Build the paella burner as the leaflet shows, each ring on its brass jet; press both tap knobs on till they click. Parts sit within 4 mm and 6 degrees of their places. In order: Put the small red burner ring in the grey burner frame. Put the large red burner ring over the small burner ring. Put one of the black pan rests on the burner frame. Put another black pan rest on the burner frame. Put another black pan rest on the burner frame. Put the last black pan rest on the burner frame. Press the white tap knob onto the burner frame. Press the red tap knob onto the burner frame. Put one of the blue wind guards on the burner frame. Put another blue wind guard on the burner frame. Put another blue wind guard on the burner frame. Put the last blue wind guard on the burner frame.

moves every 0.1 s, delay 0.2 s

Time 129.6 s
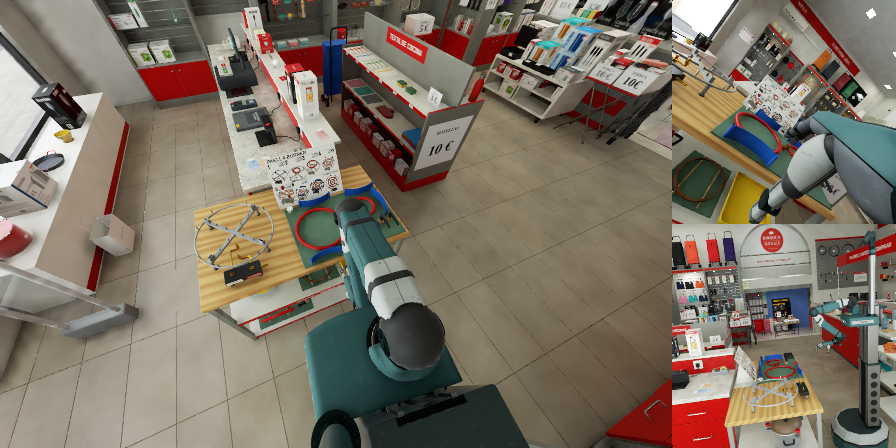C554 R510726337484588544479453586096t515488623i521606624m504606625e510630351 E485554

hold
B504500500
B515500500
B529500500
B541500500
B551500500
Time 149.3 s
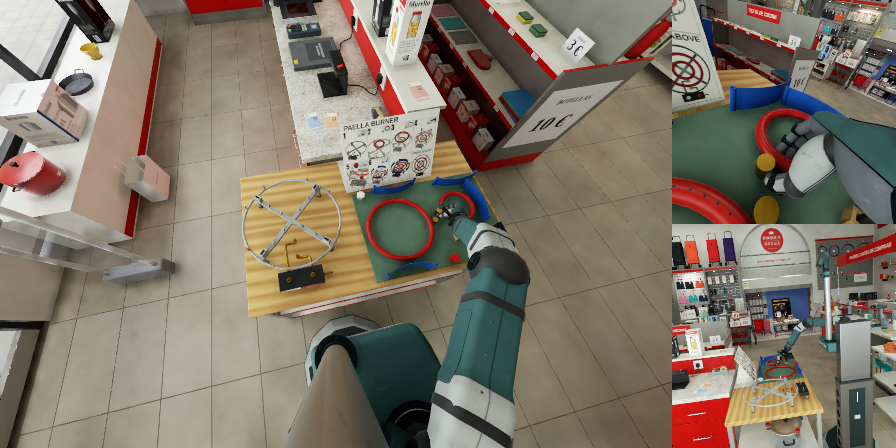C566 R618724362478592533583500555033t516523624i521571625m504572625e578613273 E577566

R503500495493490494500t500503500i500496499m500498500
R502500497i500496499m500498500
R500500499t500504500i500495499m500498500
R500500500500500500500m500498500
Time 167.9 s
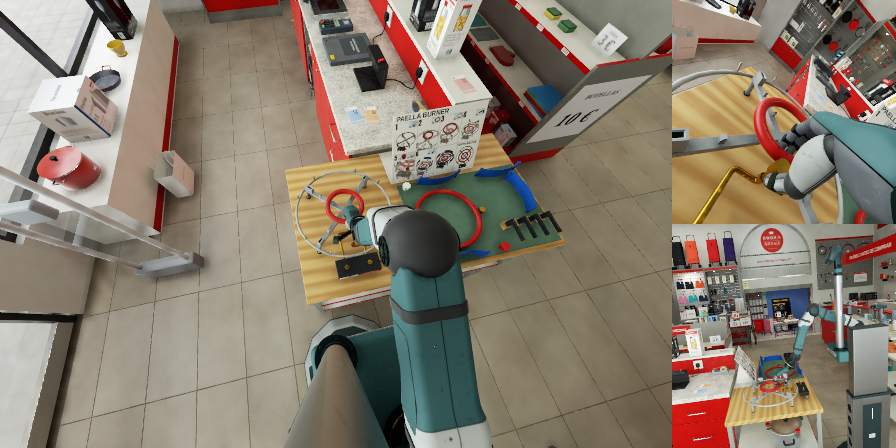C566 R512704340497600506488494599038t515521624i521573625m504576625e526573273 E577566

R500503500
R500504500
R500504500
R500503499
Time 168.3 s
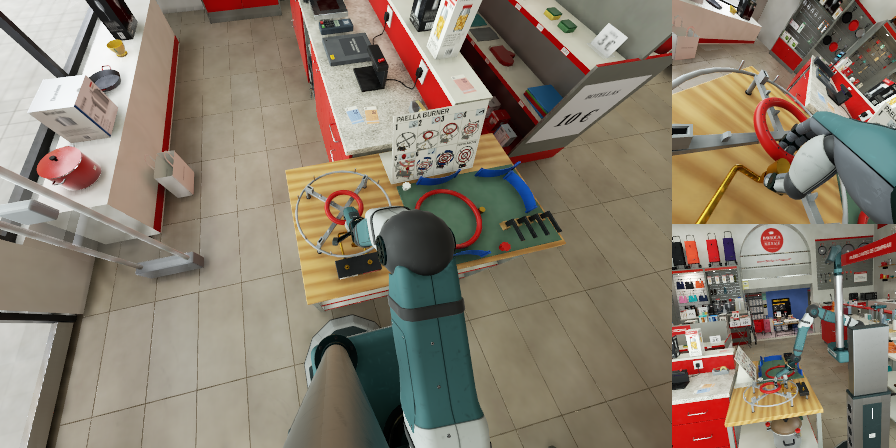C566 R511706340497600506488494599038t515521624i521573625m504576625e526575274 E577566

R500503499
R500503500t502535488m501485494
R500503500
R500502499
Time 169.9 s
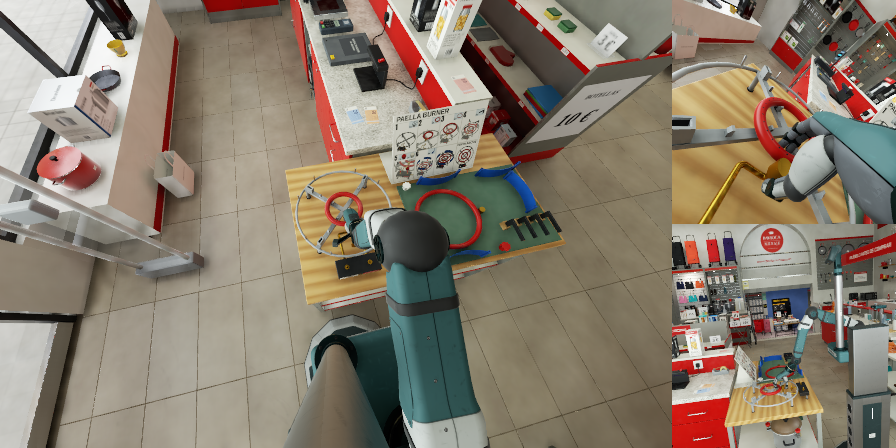C566 R511710340497600506488494599052t515514624i521580626m505582625e526578275 E577566

R500488499
R500482499
R501477501
R514477504499500498500
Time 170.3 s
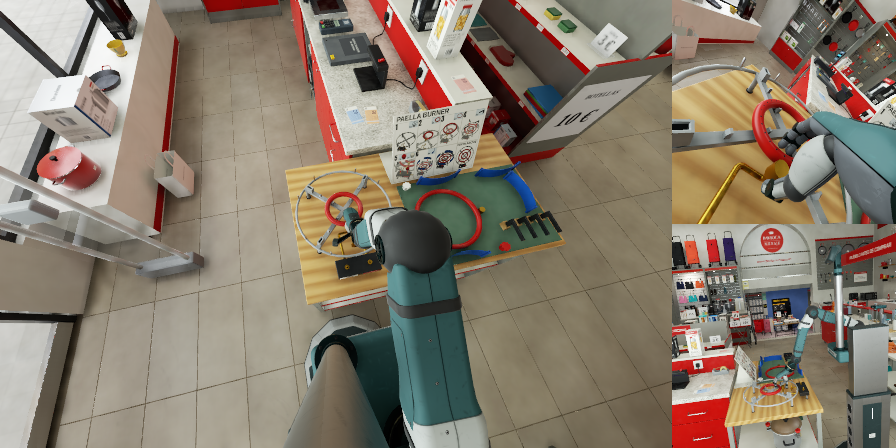C566 R511707340497600506488494599050t515514624i521580625m504579625e526576274 E577566

R529480507499501496500
R542487510499502495500
R550494511498502494500
R553497509498502494500
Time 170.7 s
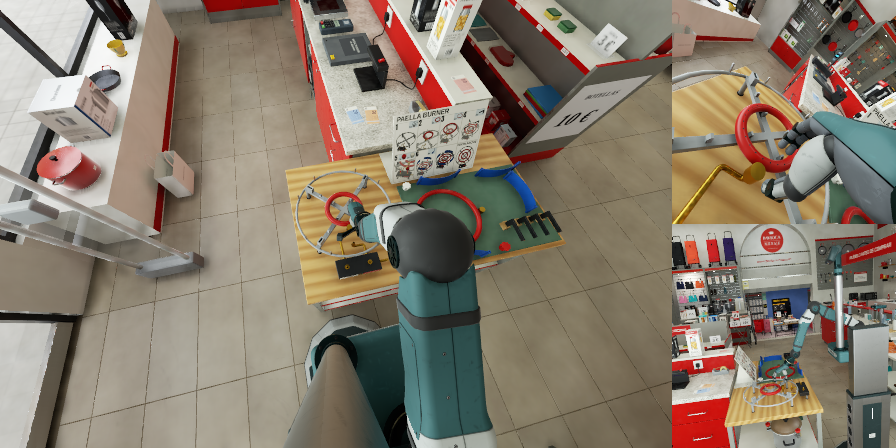C566 R520697342501600505488495599050t515514624i521579625m504579625e532568271 E577566

R553498507498503494500
R545498504498502495500
R534499502498501496500
R519499501
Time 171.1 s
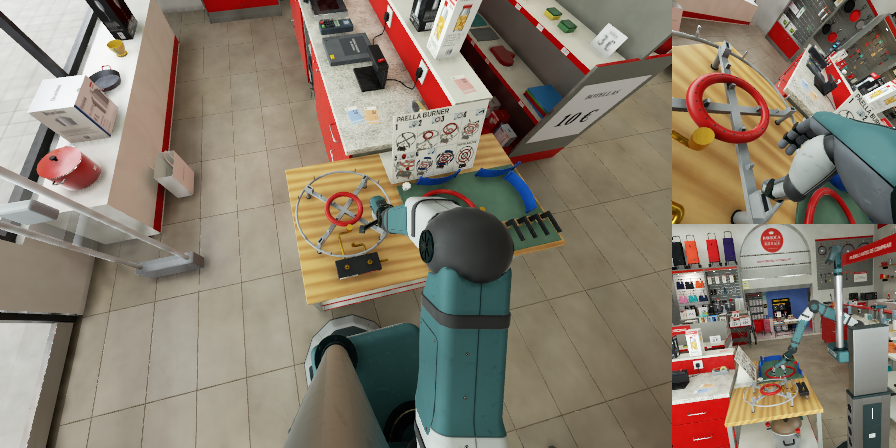C566 R540696346509600502492498600050t515514624i521579625m504579625e540568271 E577566

hold
R502500499
hold
hold
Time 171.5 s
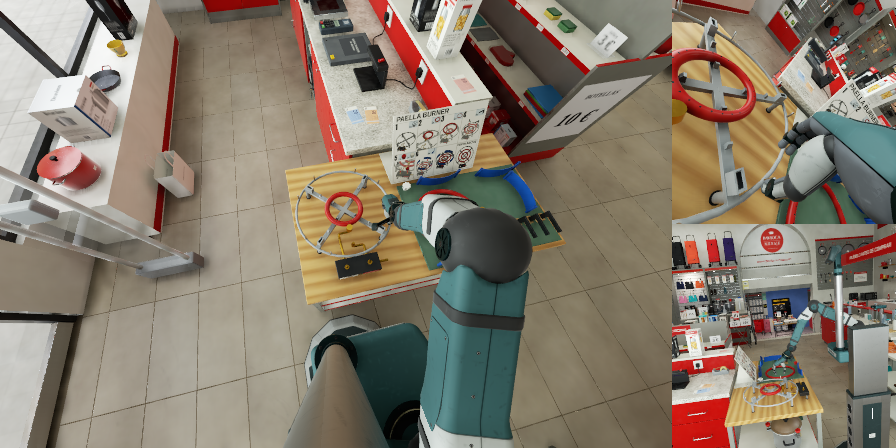C566 R549696346512599501492500600050t515514624i521579625m504579625e544568271 E577566

hold
B501500500
B504500500
B508500500
B513500500
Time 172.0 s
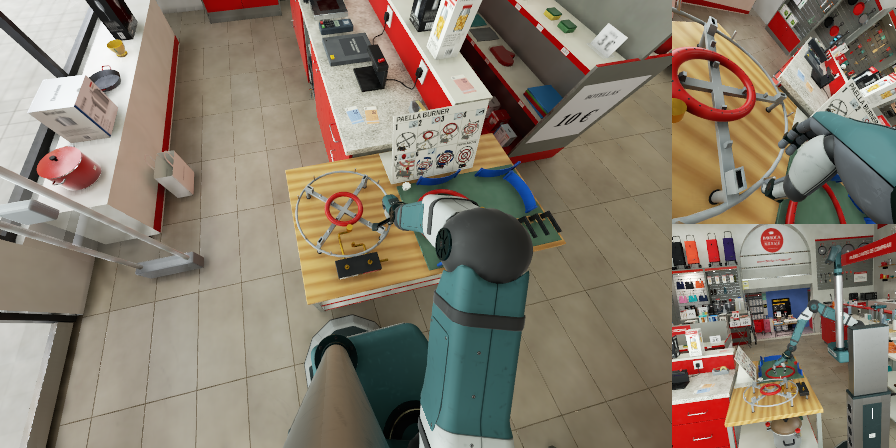C566 R549696346512599501492500600050t515514624i521579625m504579625e544568271 E577566

B518500500
B523500500
B527500500
B532500500
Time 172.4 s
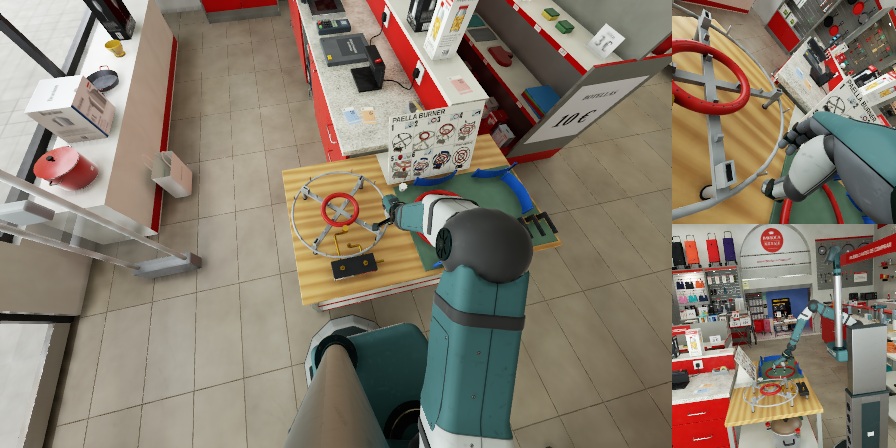C566 R549696346512599501492500600050t515514624i521579625m504579625e546568271 E577566

B536500500
B540500500
B544500500
B548500500
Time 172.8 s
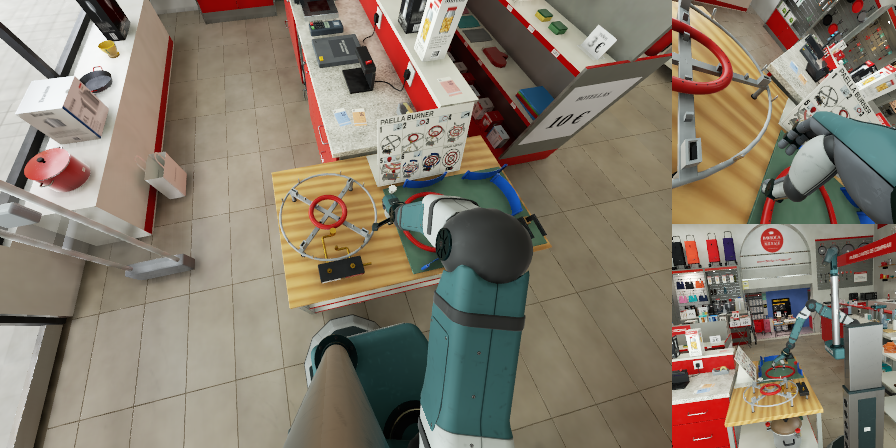C566 R549696346512599501492500600050t515514624i521579625m504579625e545568271 E577566

B552500499
B555500499
B558500500
B561500500
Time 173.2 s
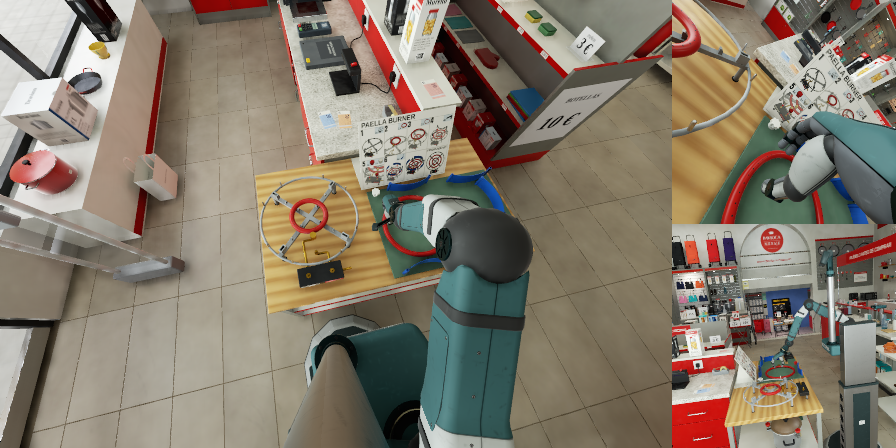C566 R549696346512599501492500600050t515514624i521579625m504579625e545568271 E577566

B563500500
B566500500
B568500500
B570500500
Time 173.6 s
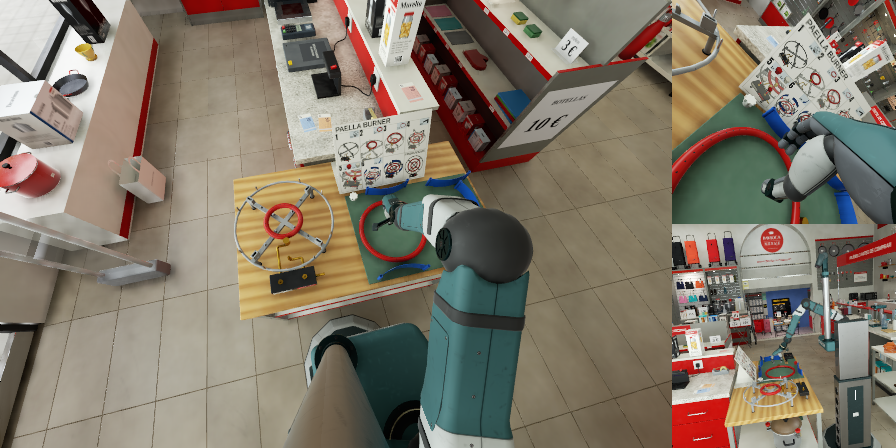C566 R549696346512599501492500600050t515514624i521579625m504579625e545568271 E577566

B571500500
B572500499
B573500499
B574500500
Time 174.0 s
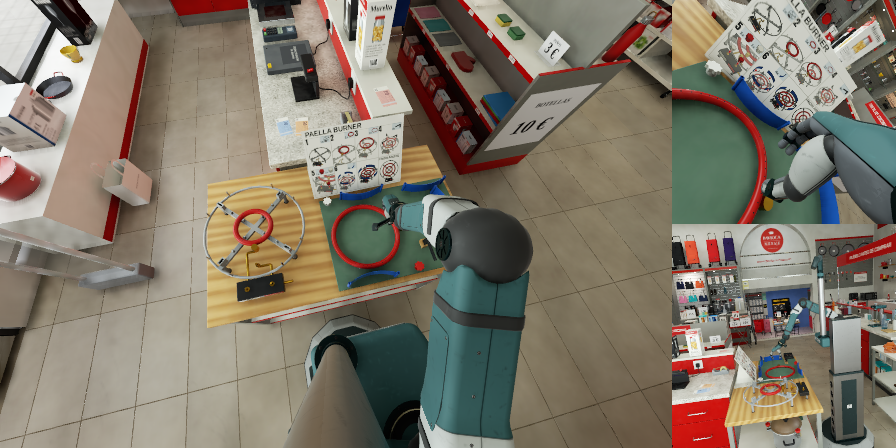C566 R549696346512599501492500600050t515514624i521579625m504579625e544568271 E577566

B574500500
B575500500
B574500500
B573500500
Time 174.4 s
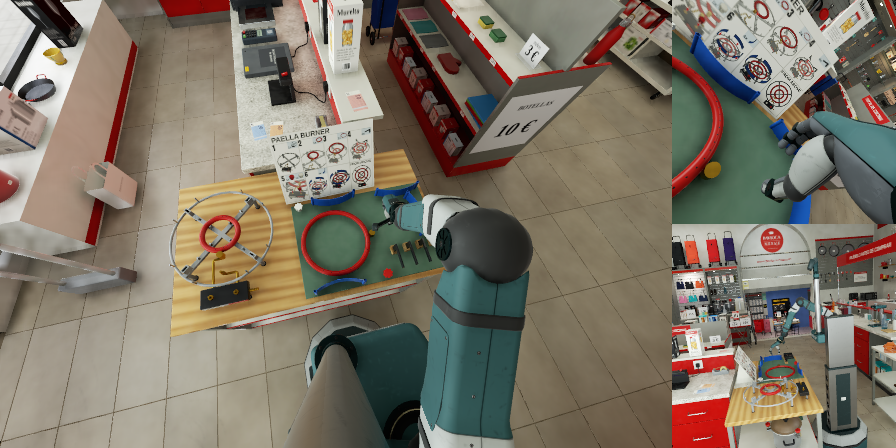C566 R549696346512599501492500600050t515514624i521579625m504579625e544568271 E577566

B572500499
B572500499
B570500500
B568500500
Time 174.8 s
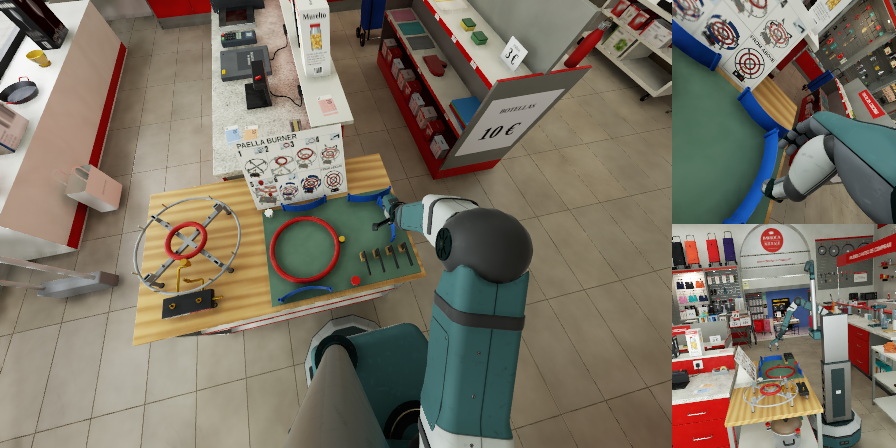C566 R549696346512599501492500600050t515514624i521579625m504579625e549568272 E577566

B566500500
B564500500
B560500500
B558500500
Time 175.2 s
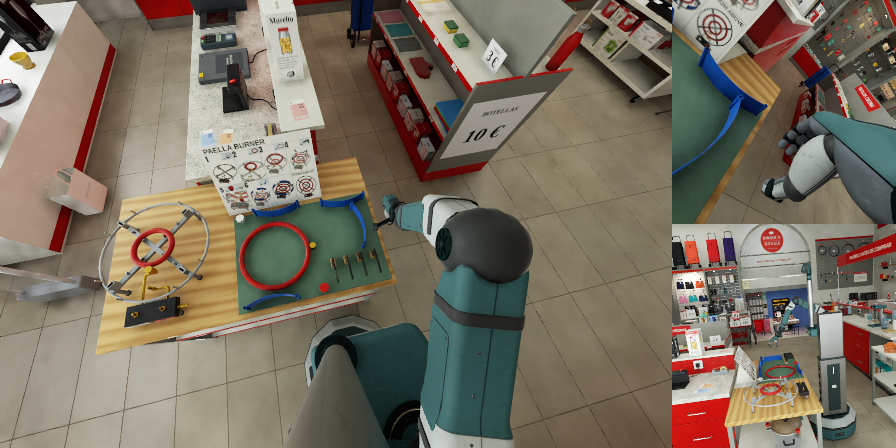C566 R549696346512599501492500600050t515514624i521579625m504579625e545568271 E577566

B555500500
B552500499
B548500499
B544500500
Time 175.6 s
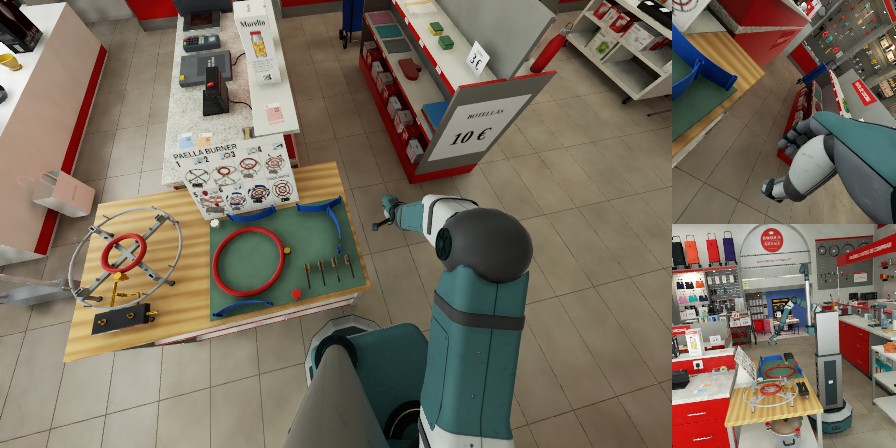C566 R549696346512599501492500600050t515514624i521579625m504579625e544568271 E577566

B540500500
B536500500
B532500500
B528500500
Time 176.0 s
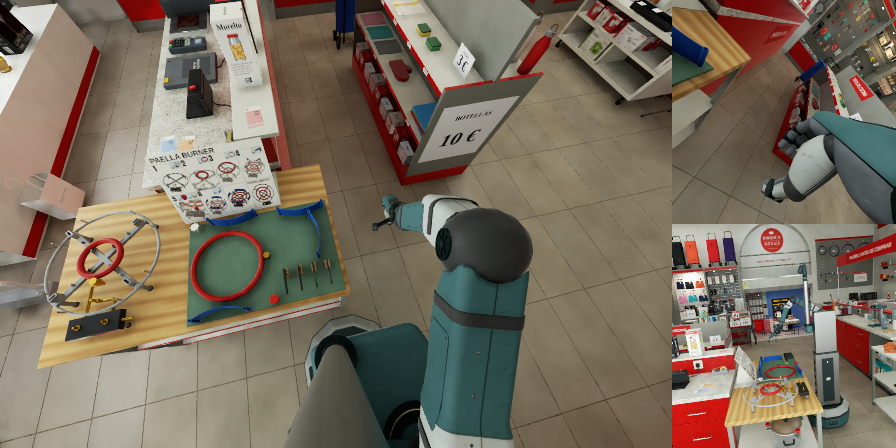C566 R549696346512599501492500600050t515514624i521579625m504579625e544568271 E577566

B523500500
B518500500
B514500500
B509500500
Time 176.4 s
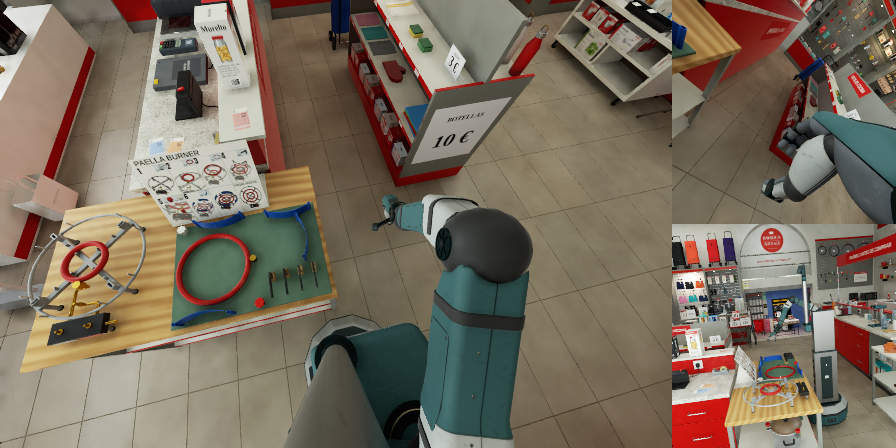C566 R549696346512599501492500600050t515514624i521579625m504579625e544568271 E577566

B504500500
B501500503
B500500510
B500500520
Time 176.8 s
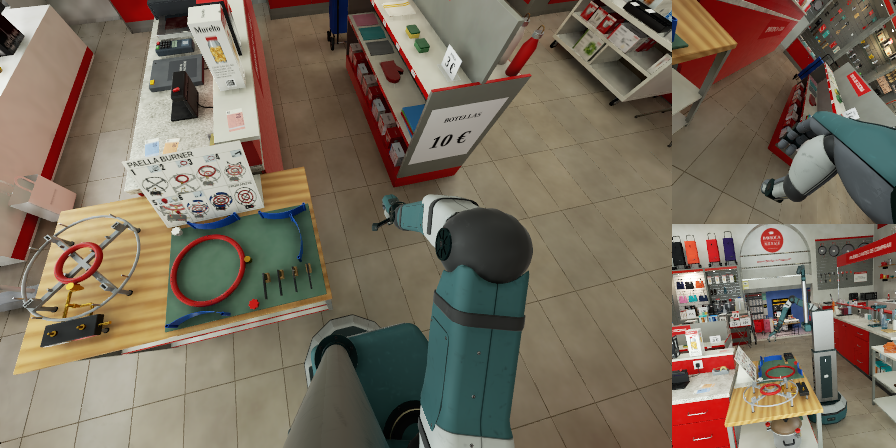C566 R549696346512599501492500600050t515514624i521579625m504579625e544568271 E577566

B500500530
B500500538
R499499500 B500500546
B500500554
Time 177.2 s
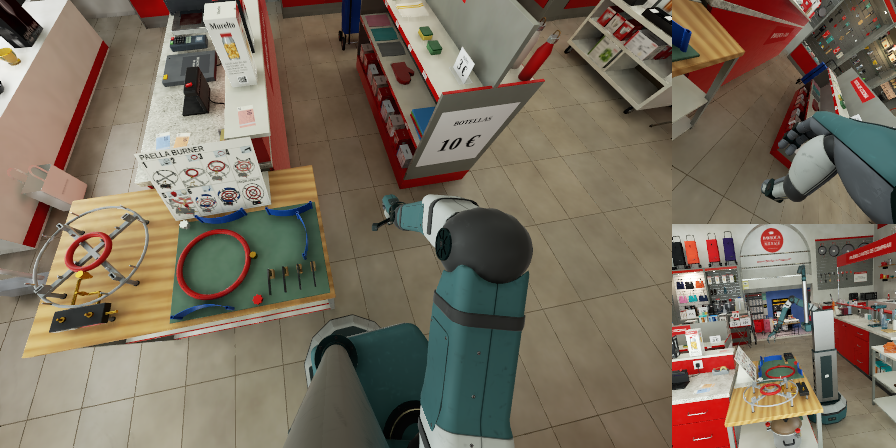C566 R549696346512599501492500600050t515514624i521579625m504579625e543568271 E577566

R499500500 B500500561
B500500566
B500500571
B500500575
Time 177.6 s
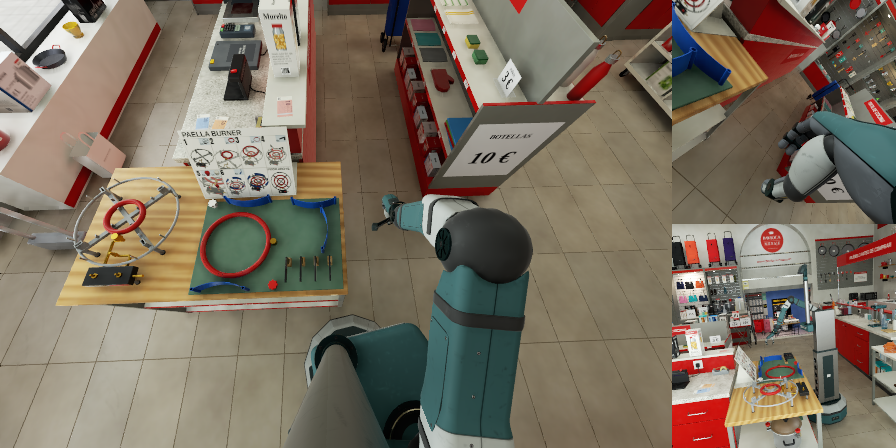C566 R548696346512599501492500600050t515514624i521579625m504579625e544568271 E577566

B500500578
B500500580
B500500580
B500500580
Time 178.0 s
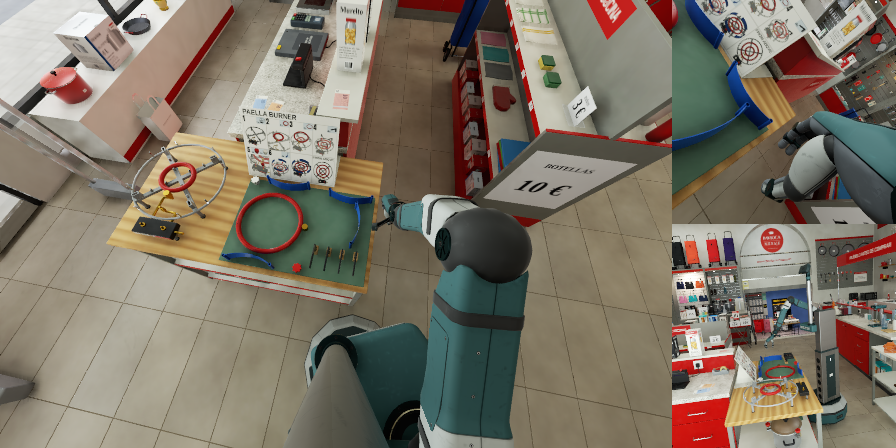C566 R548696346512599501492500600050t515514624i521579625m504579625e542568271 E577566

B500500579
B500500577
B500500573
B500500568
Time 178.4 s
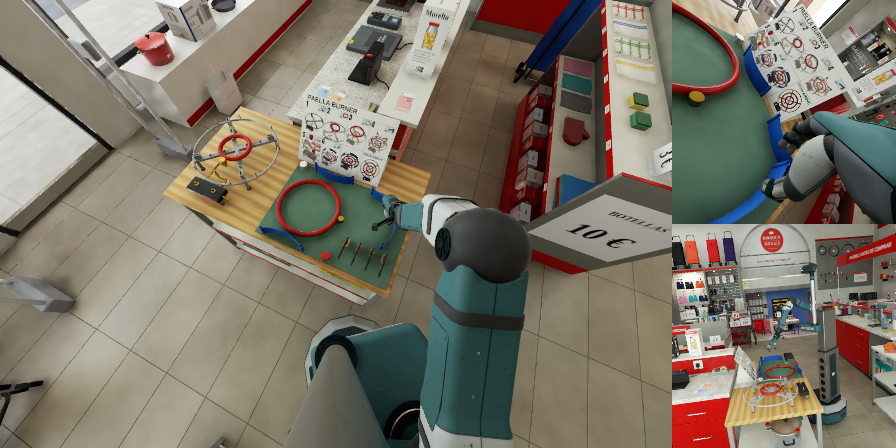C566 R549696346512599500492500600050t515514624i521579625m504579625e544568271 E577566

B499500562
B500500556
B500500549
B500500541
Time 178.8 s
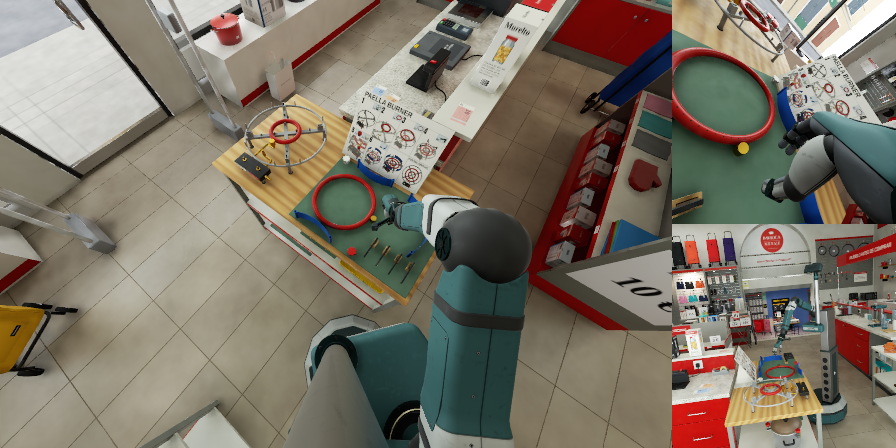C566 R549696346512599500492500600050t515514624i521579625m504579625e543568271 E577566

B500500532
R501500499 B500500523
B500500514
hold
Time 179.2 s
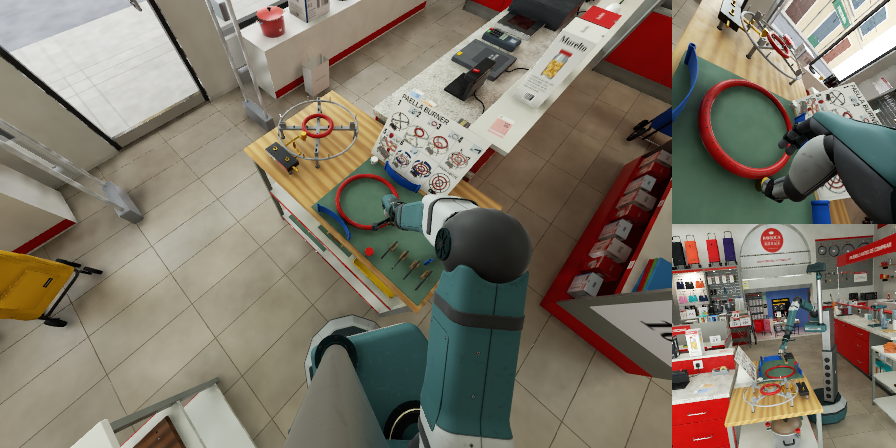C566 R549696346512599501492500600050t515514624i521579625m504579625e544568271 E577566

hold
R500502500t500501500i500499500m500499500 B500500500
R501511499t500505500i500495500m500495500
R502523499
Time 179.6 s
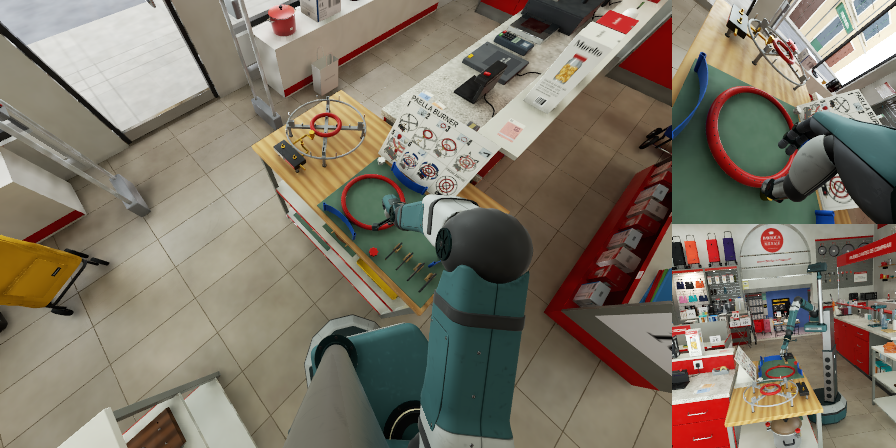C566 R549696346512599501492500600050t515514624i521579625m504579625e544569271 E577566

R502533500500501500500t500505500i500495500m500496500
R502538499t500504500i500497500m500497500
R502532499501501500500t501508499i499494499
R502523499t500502500i500499500
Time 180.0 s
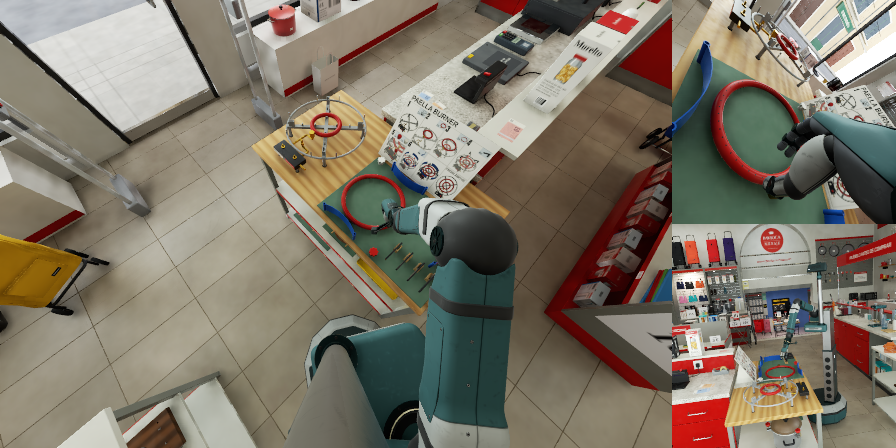C566 R549705346512599500493501600041t515519624i521575626m504574625e545575275 E577566

R501512499t501510498i500493498m500496499
Rt500498500i500502500m500500501
Rt500497501m500501501
Ri500504501
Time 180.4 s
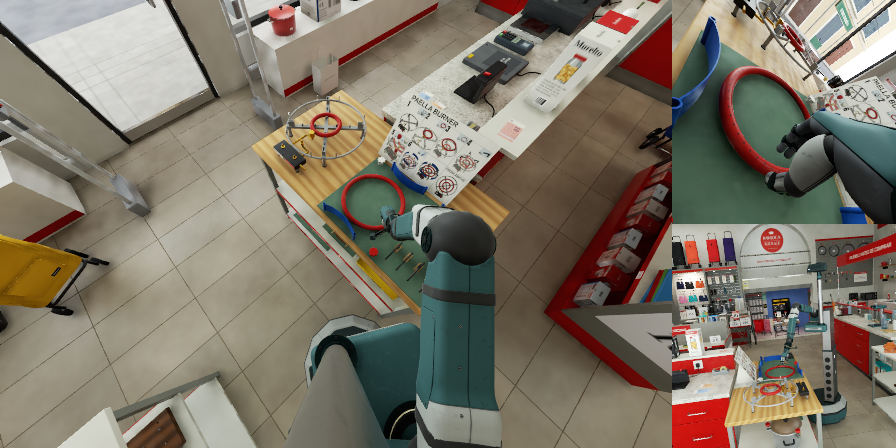C566 R550716345512599501494500600031t516525624i521570625m504572625e546584278 E577566

R500500500
hold
R500502500
R500505500
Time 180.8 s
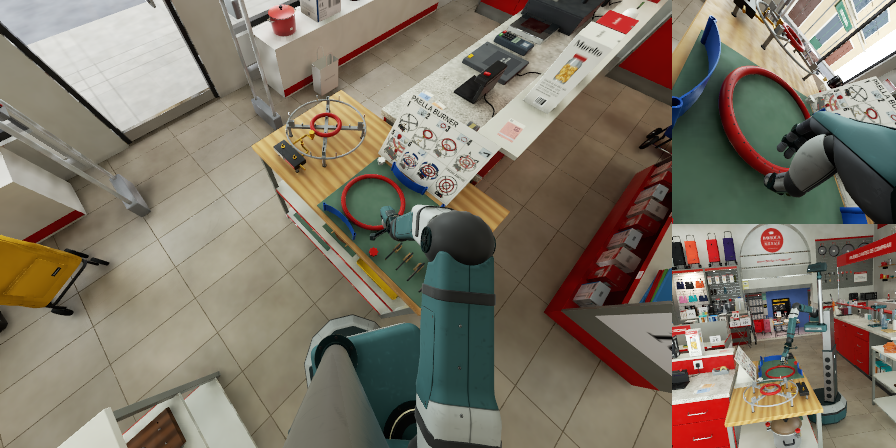C566 R550716345512599501494500600036t515522625i521572625m504572626e546584278 E577566

R500509500
R500512500
R500514500
R500514499
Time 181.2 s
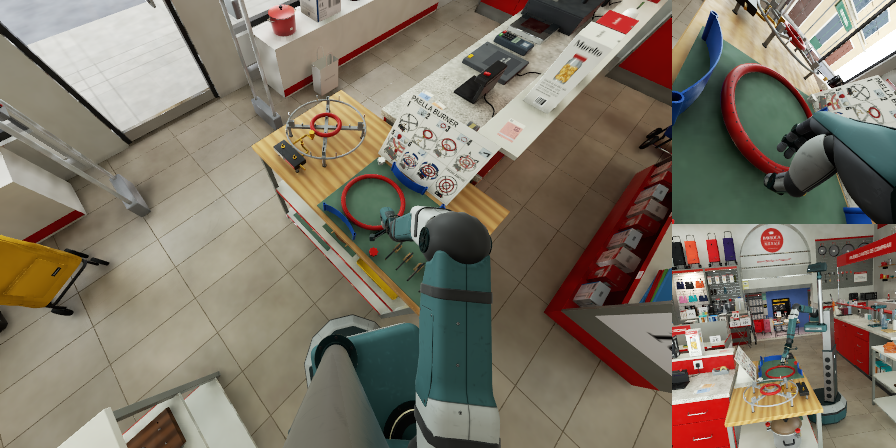C566 R550720346512599501494500600036t515522625i521572625m504572626e546587279 E577566

R500512499
R500507500
R499503500
hold
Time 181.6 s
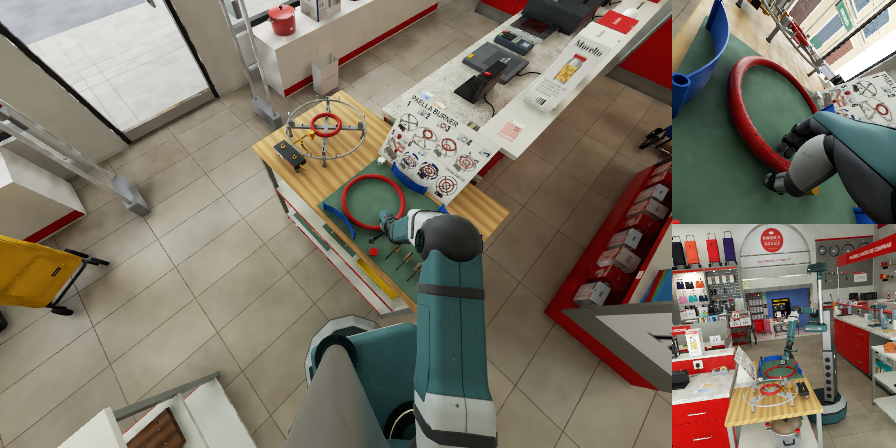C566 R550725345512599501494500600036t515522625i521572625m504572626e546591280 E577566

hold
hold
Rt500513500i500489501m500487500
Ri500489500
Rt500503499i500493499m500495499
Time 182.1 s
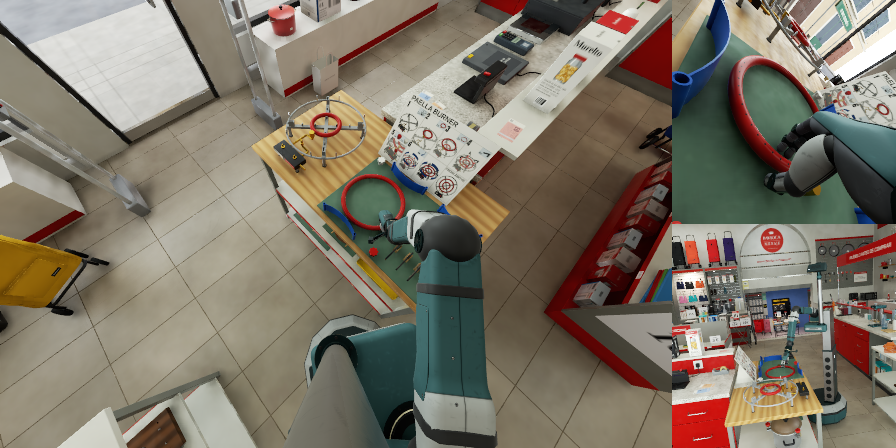C566 R550725346512599501494500600035t515522625i521572625m504572626e546592280 E577566

Rt501509497i500497498m500497497
R501501499t503522491i499490495m500493495
Rt504534485i499482492m500488494
hold
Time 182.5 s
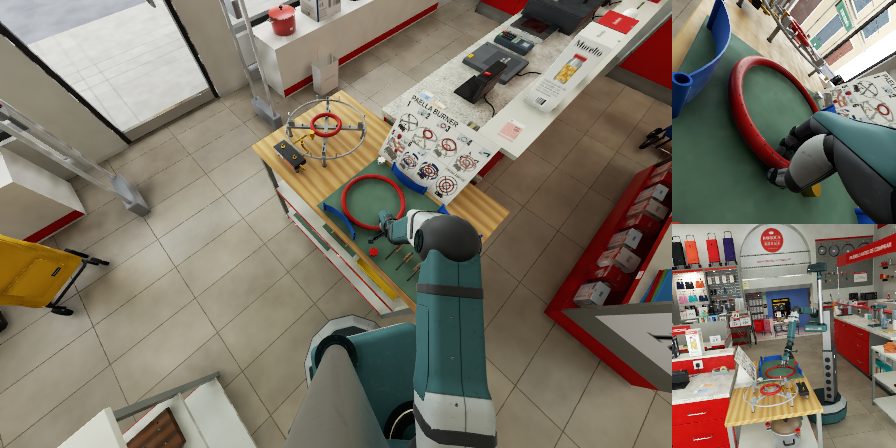C566 R550725346512599501494500600018t515531624i521562624m504567625e546592280 E577566

Rt505532486i499481493m501485495
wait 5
R503499500
hold
hold
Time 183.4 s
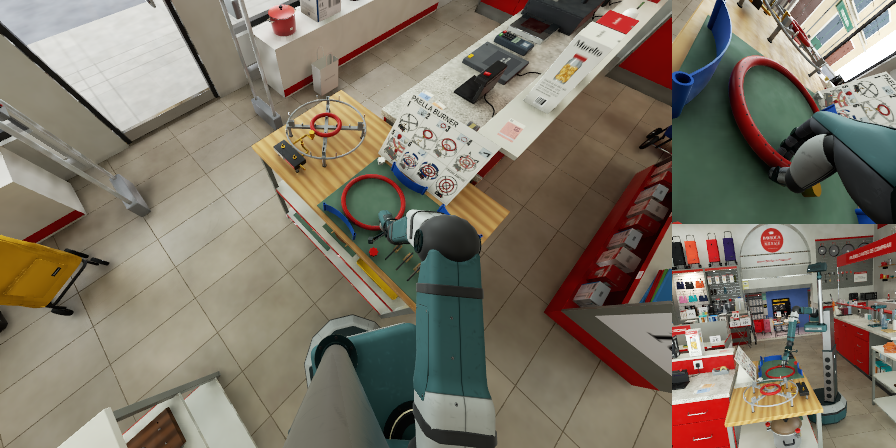C566 R550725346512599501493500600016t514532624i519561624m505566625e546592280 E577566

hold
R501492500
R501484500500501501500
R501476501501501501500
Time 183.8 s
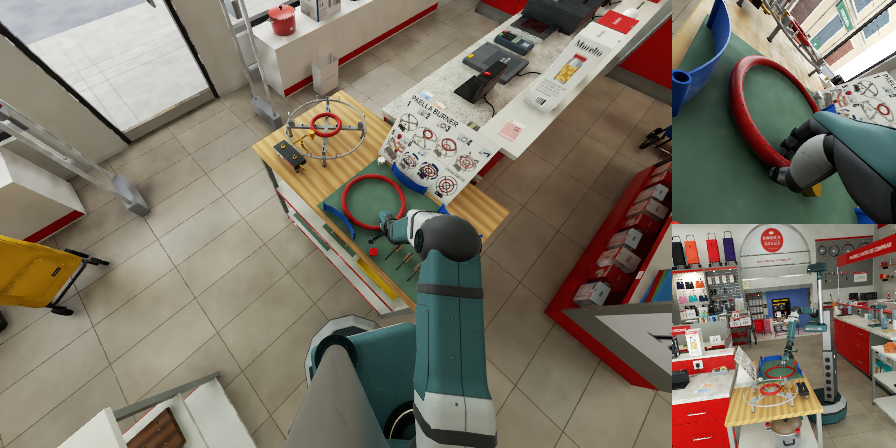C566 R550725346512599501494500600016t514532624i519561624m505566625e546592280 E577566

R501471501502501500500
R500469503503501500500
R500468504504501500500t507531486i501480491m500485493
R499468506504501500500
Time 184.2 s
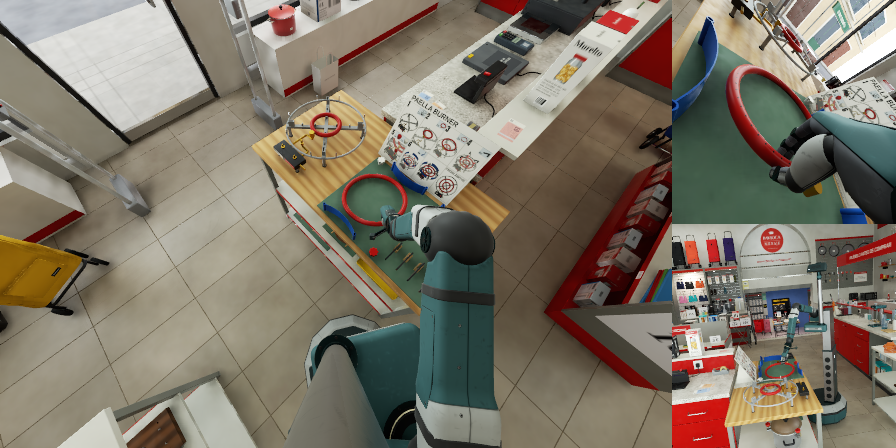C566 R550714346512599502494498600016t513533623i519562625m505567626e546584278 E577566

R499469508504500500500
R498470509504500500500
R498472510503501501500
R498472511503501501500
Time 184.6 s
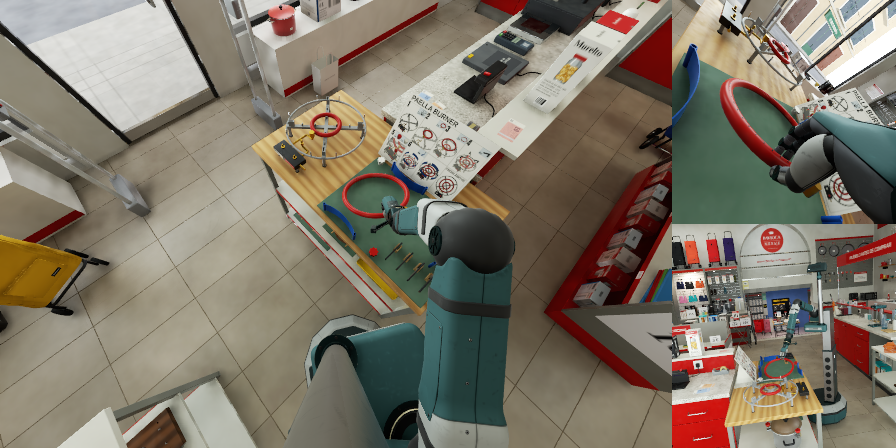C566 R549701350511599508495493600015t514534623i523562625m505567626e545575274 E577566

R497473512504500500500
R497478511503500500500
R498487508502500500500t503519490i498488495m500495499
R499494505t503518491
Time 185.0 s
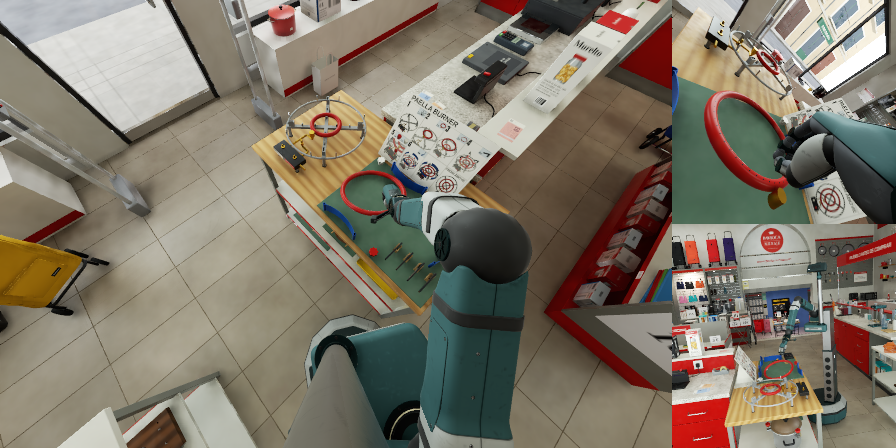C566 R548688356510599513495488599000t516548618i522554622m505554620e544567270 E577566

Rt500491505i499506503m500507505
R500499500t500486506m500506504
Ri500504502
R500504499t500484502i500509501m500509501
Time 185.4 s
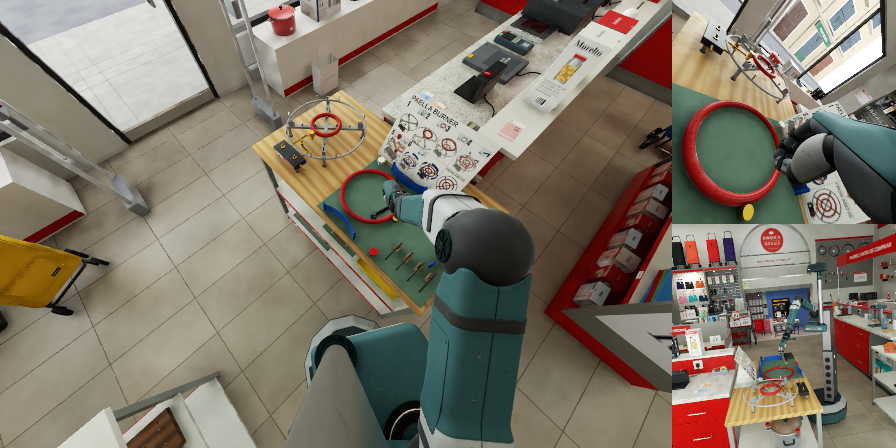C566 R547687357510599514495487599000t515545621i521557624m504556623e543567270 E577566

R499515498498501501500t500484501i500513501m500514501
R498526497497502502500t500488500
R497535495496502503500i500506500m500506500
R497541494495503503500
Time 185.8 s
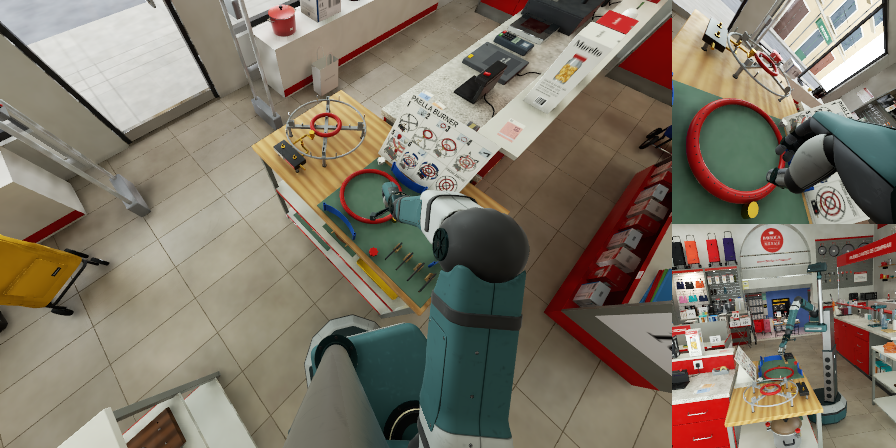C566 R547691357509599512496489599028t515526625i521569626m504569626e543568271 E577566

R497543494494503503500
R497540494495503503500t500499500
R498531495496502502500
R498521496498501501500
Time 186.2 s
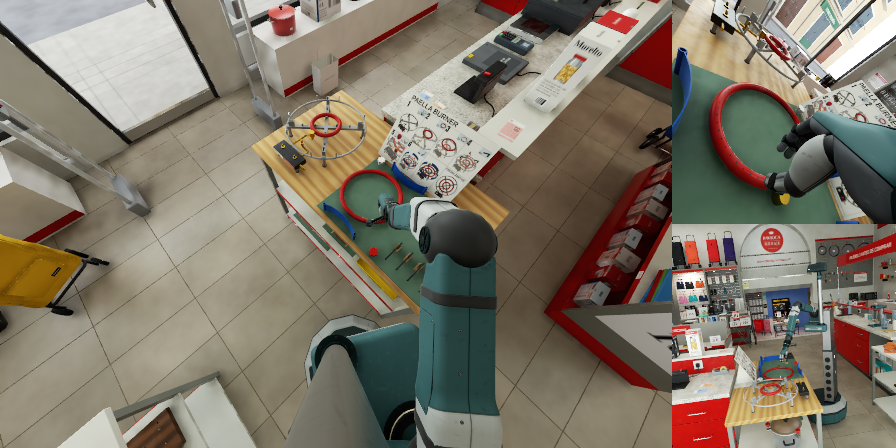C566 R546709354505600503500497600035t515522624i521572625m504572625e543580277 E577566

R499510498499501501500
hold
hold
R500500499
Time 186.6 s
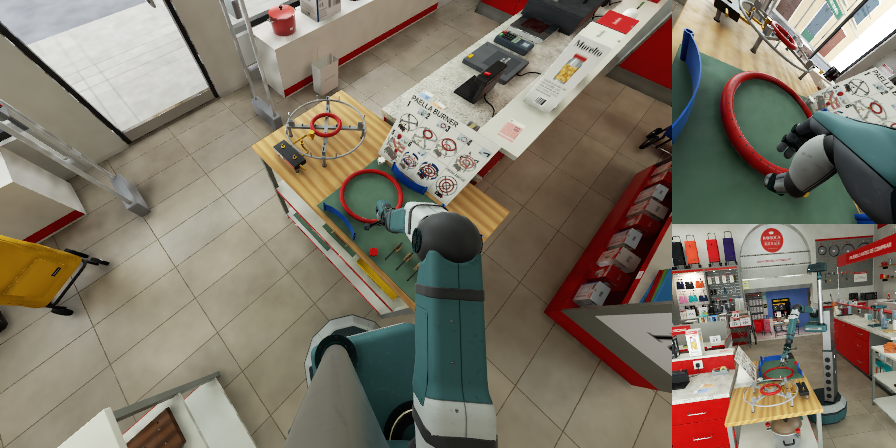C566 R545716353503600500503500600036t515521624i521572625m504572625e543588279 E577566

hold
hold
R499500499
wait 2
R500503501
R501507501
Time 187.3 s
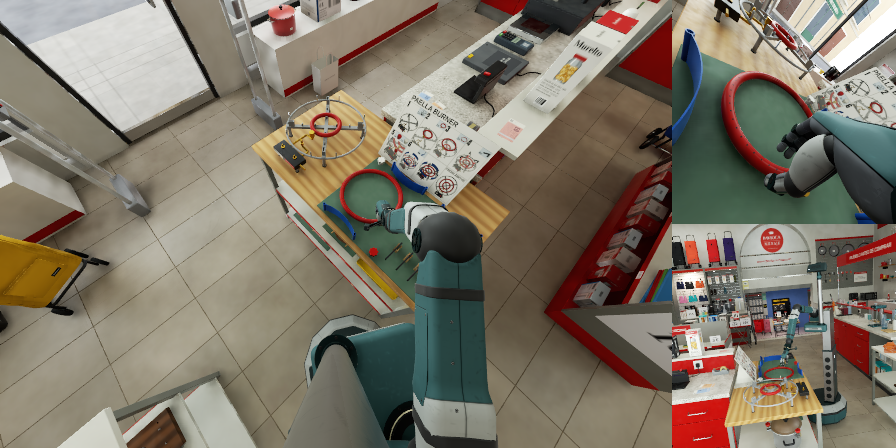C566 R545717352503600500503500600036t515521624i521572625m504572625e543588279 E577566

R501511500500499499500
R501513500
R500514500
R500513499
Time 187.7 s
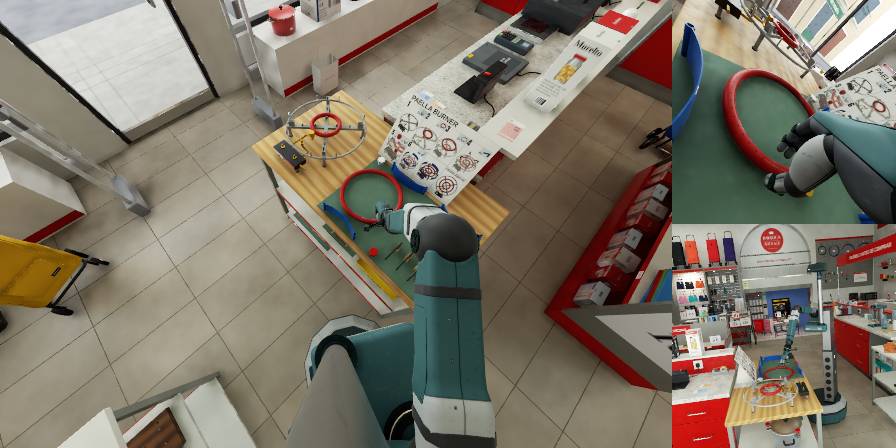C566 R545720352504600500502500600036t515521624i521572625m504572625e543590280 E577566

R500508500
R500504500
hold
R500501499
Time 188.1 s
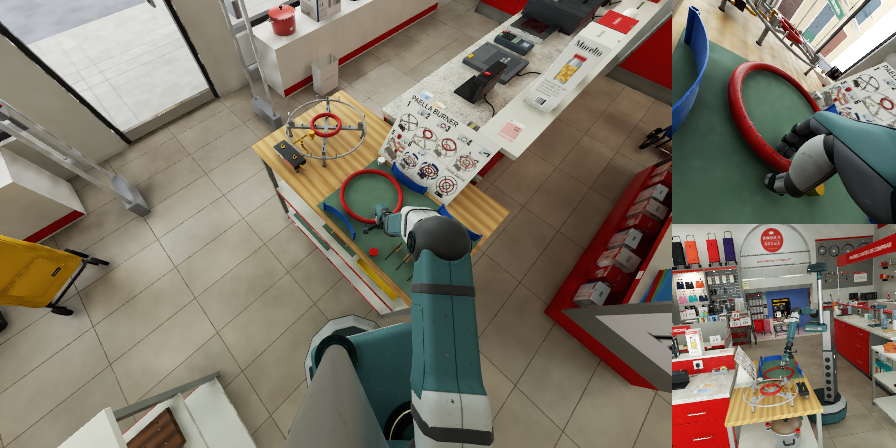C566 R545725352504600500502500600036t515521624i521572625m504572625e544595281 E577566

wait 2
Rt500512500i500488500m500488500
R500502499
Rt500506500i500493500m500495500
Rt502510496i500496497m500498497
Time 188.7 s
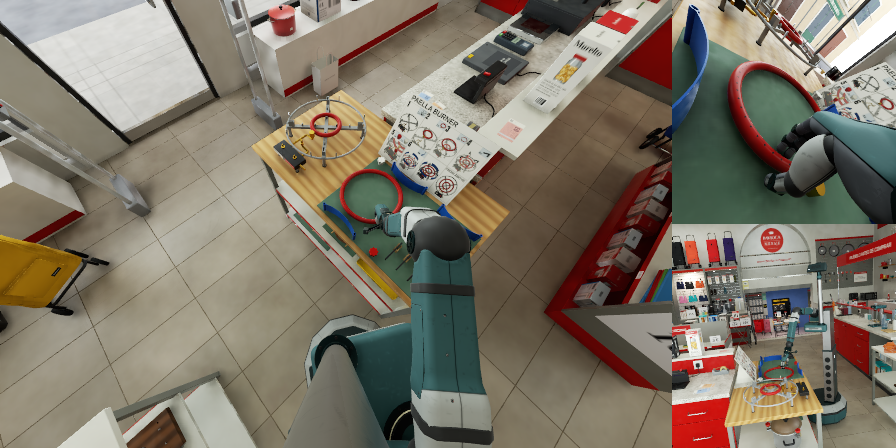C566 R545725353504600500502500600031t515523625i521570626m504570626e543595281 E577566

Rt503523490i499489494m500493495
Rt504532485i499482492m500488494
Rt504529487i499483493
Rt505530487i499481493m501486495
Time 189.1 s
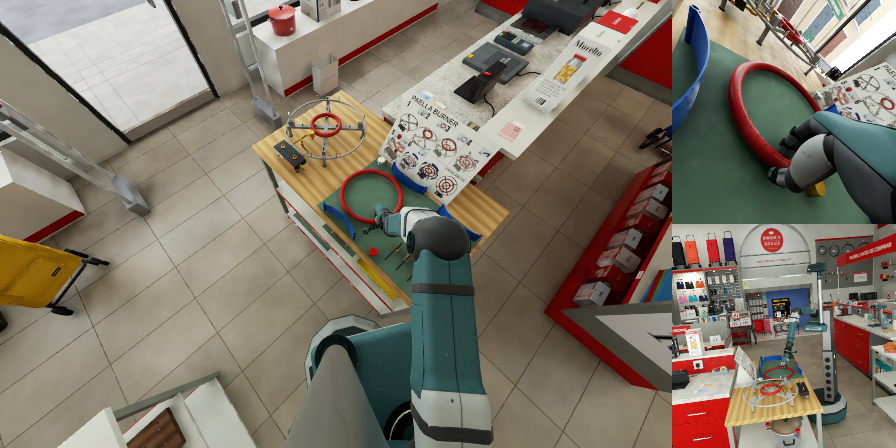C566 R545725352504600500501500600017t515532623i521562624m504567625e543595281 E577566

hold
hold
R501501500
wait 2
R501494499
R502486497501500499500
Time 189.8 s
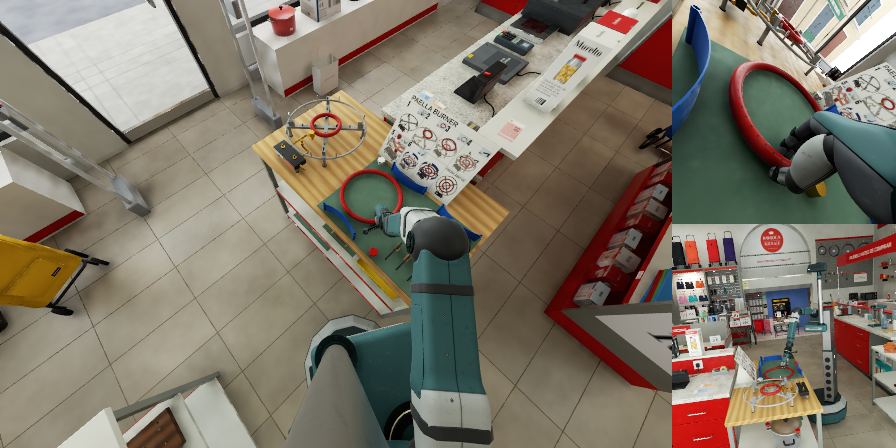C566 R545725353504600500501500600016t514532623i520561624m505566625e543595281 E577566

R502476497503500499500
R502470496503500500500
R501468497503500500500
R501469498504500500500
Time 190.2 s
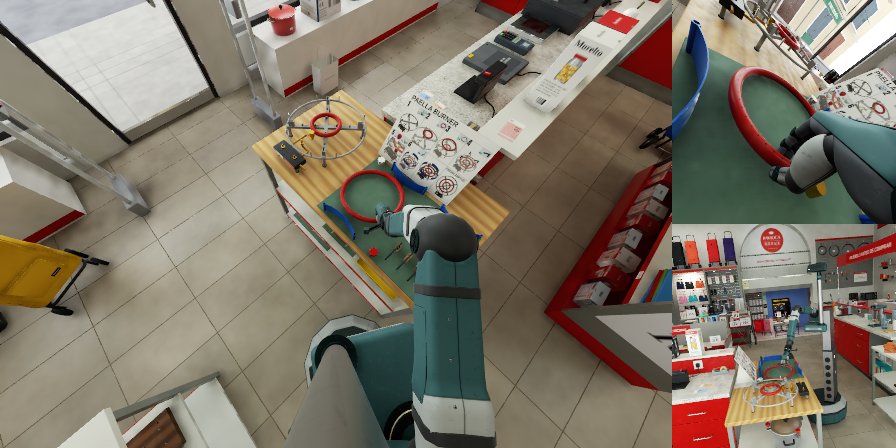C566 R545718351505600502501498600016t514533623i520562624m505566625e543590280 E577566

R501468500504500500500i500479491m499484493
R501469501504500500500
R500470502503500500500
R500471504503500500500
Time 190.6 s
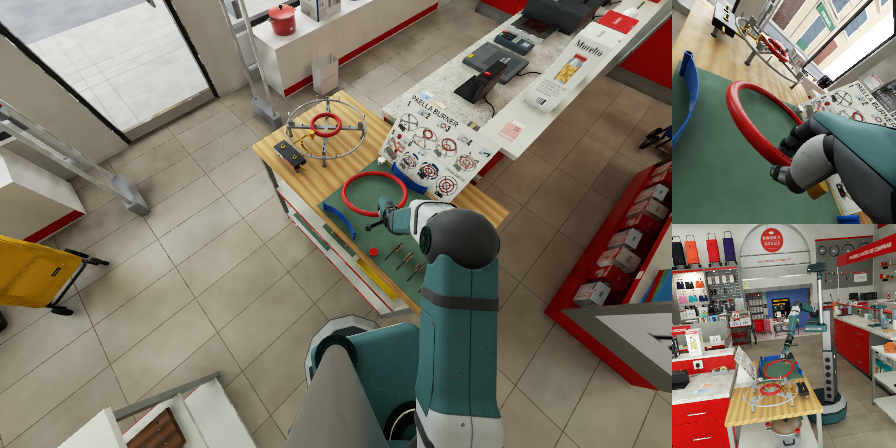C566 R545705351505600507501493600014t514535622i521562625m504566626e543579276 E577566

R500472506503501500500i499482492m501488495
R500474506503501500500t503520491i499487495m501494499
R499478506503500500500m501497500
R499483505t504519491i500485494m500496499
